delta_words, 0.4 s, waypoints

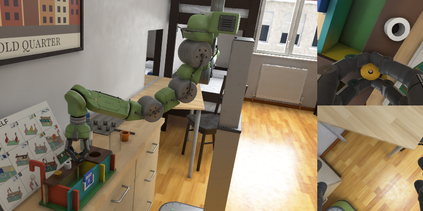R 352 461 2100, -25 90 36, 88 5 48, 126, tips 18 -74 147, 18 74 147, -18 74 147, -18 -74 147. L -273 575 982, 0 100 0, -99 0 -11, 0, tips 19 5 145, 18 -6 146, -18 -4 145, -18 6 146. Base. Camera 686, 3 32 95, 100 -9 0

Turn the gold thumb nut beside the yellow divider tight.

R right 0t500500500i500500500m500500500r500500500 L up 1 open 15t499510501i500490500m500486502r500510501 B500500500
